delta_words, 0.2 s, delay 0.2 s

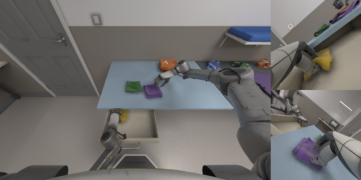R 208 556 546, -26 96 -6, -95 -27 -18, 28, tips 15 29 134, 25 73 135, 6 73 135, -11 74 131. L -134 693 327, 0 87 50, 0 50 -87, 18, tips 16 -36 133, 24 -71 135, 7 -70 135, -11 -66 131. Base. Head 0 48. Camera 1383, 0 74 67, 100 0 0

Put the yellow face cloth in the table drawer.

R close 1t500500500i500500500m500500500r500500500 L right 1 up 15 near 9 tipnear 2 open 2t500502500i500500500m500500500r500500500 B500500500
